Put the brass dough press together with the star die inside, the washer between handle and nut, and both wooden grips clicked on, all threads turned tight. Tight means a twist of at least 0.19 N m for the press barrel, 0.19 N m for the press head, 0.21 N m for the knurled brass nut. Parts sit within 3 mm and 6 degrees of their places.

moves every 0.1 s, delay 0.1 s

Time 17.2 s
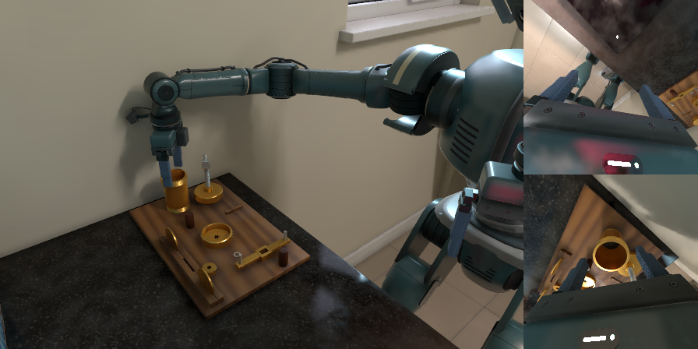C532 R448624441500600500506500600085e515572476 L579588332500600499409500540110e630533277

R500511500500500500460
R500505500500501500460
R500502500500501500460
R500500500500500500460
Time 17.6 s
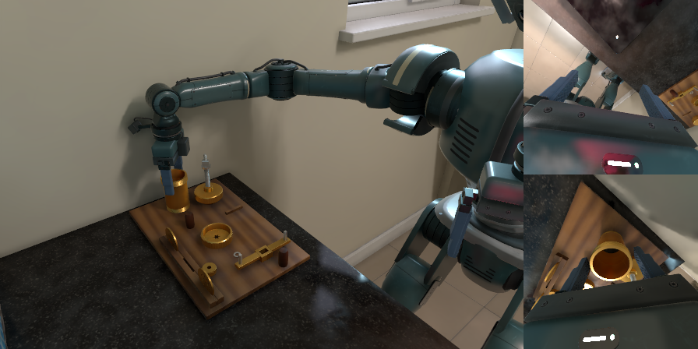C532 R448629441500600500507500600070e515573476 L579588332500600499409500540110e630533277

R500500500500499500460
R500500500500499500490
R500500500500500500490
R500500500500500500490
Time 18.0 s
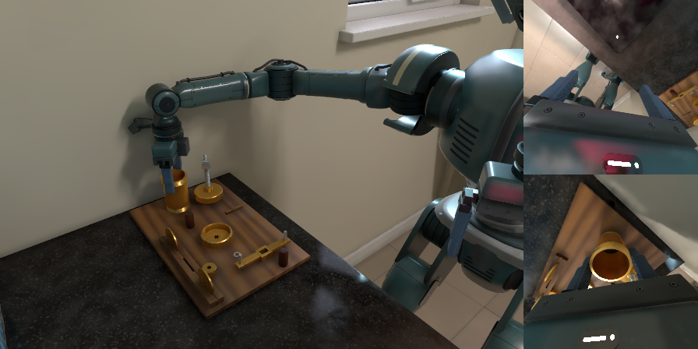C532 R448629441500600500506500600065e515573476 L579588332500600499409500540110e630533277

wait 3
R501497500
R501494500
R500488500500499500500
R500481500500497500500
R503472497500490500500
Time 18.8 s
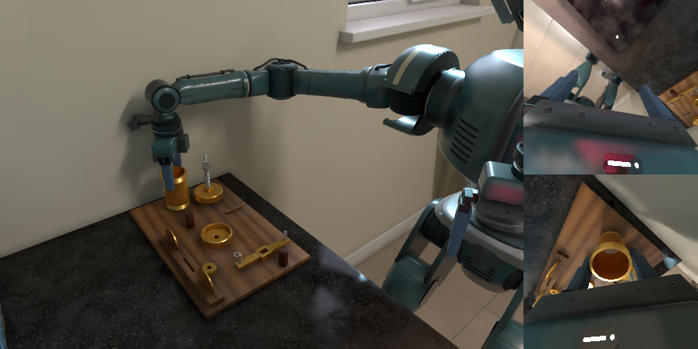C532 R448624441500600500504500600065e515572476 L579588332500600499409500540110e630533277

R508467492500482500500
R518475480500477500500
R528487469501475500500
R533494463501474500500
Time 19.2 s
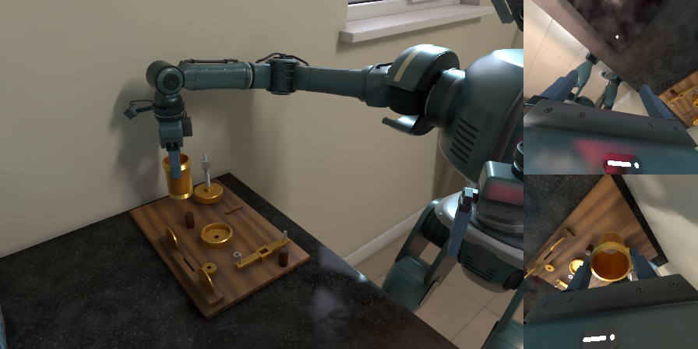C532 R456614433500600500472500596065e515570477 L579588332500600499409500540110e630533277

R534495462500474500500
R534495462499474500500
R533496463500474500500
R528503468500475500500
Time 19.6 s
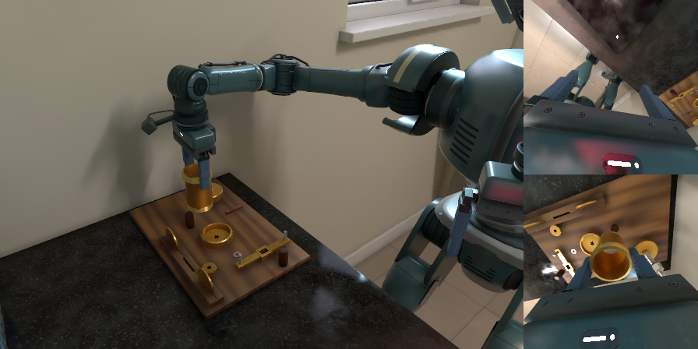C532 R469613419499600500441500581065e515571477 L579588332500600499409500540110e630533277

R521511476500477500500e497501495
R511517487500482500500
R503517496500487500500
R500512500500493499500
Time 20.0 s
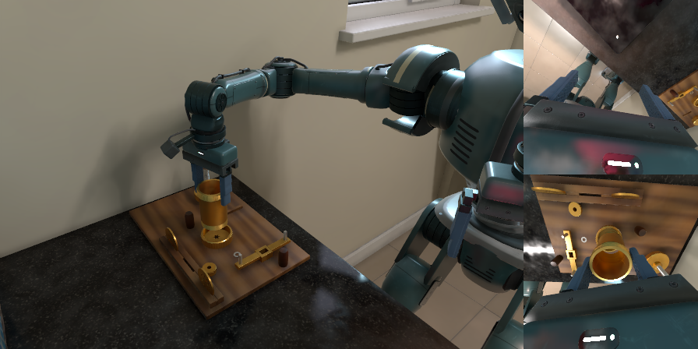C532 R476618410499600500419500558065e514572475 L579588332500600499409500540110e630533277

hold
hold
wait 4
R501500499
R501501499
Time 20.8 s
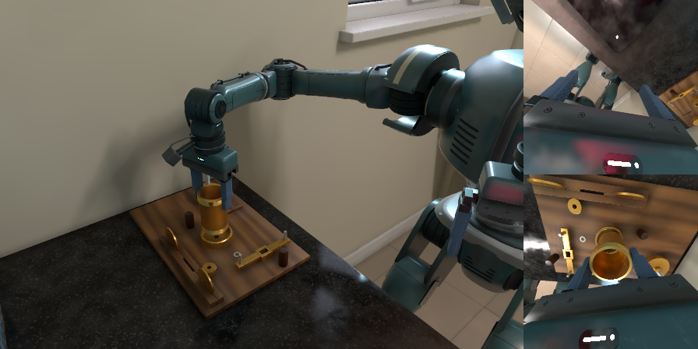C532 R476621410500600500417500555065e514573475 L579588332500600499409500540110e630533277

R501504498499500501500
R502506498
R502508499
R500509499
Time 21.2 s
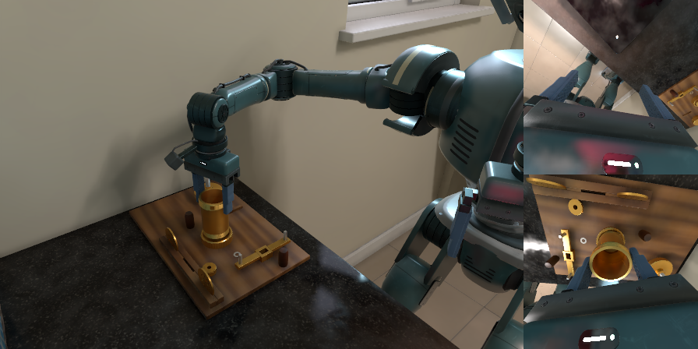C532 R477623409499600499417500555065e514573475 L579588332500600499409500540110e630533277

R500507500
R500504500500502500500
R500503500500515500500
R500503500500530500500
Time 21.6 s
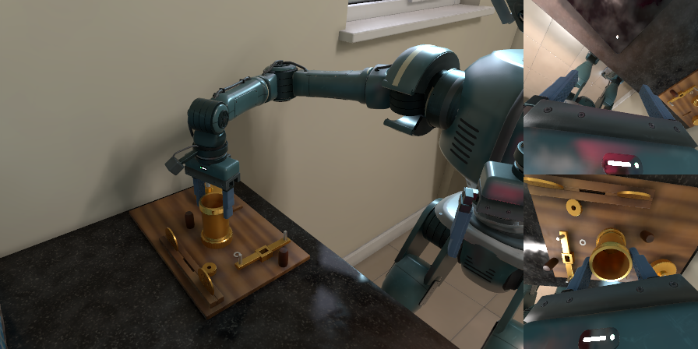C532 R477625409499600499422500563065e514574475 L579588332500600499409500540110e630533277

R500503500499541500500
R501503500499547499500
R501503500499549499500
R502503499499550499500e500499500
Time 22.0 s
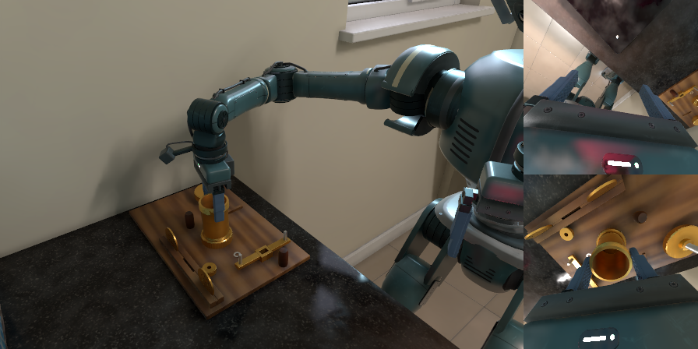C532 R476626410499600499478501598065e514575475 L579588332500600499409500540110e630533277

R502503499499550499500
R501503499498550499500
R501503499498550499500
R501503499497550499500
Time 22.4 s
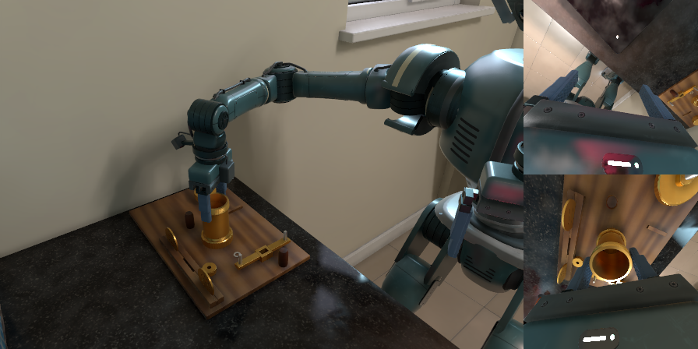C532 R477626410499600500550500586065e514575474 L579588332500600499409500540110e630533277

R501503499497549500500
R501503499497549500500e501499502
R500503498498550500500
R500503499498550500500
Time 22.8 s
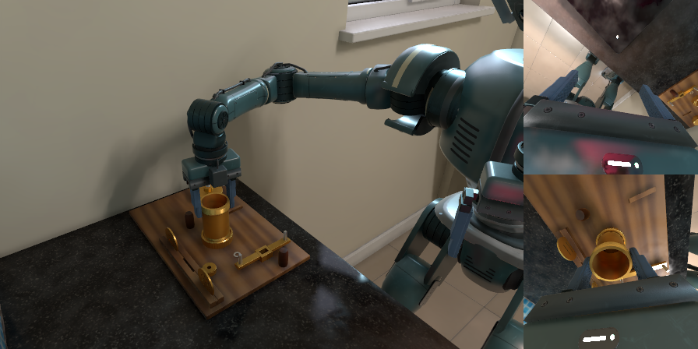C532 R477626410500600500592500539065e514575475 L579588332500600499409500540110e630533277

R500503499498545501500
R500502499499537501500
R500500499499522501500
R500500500499508501511
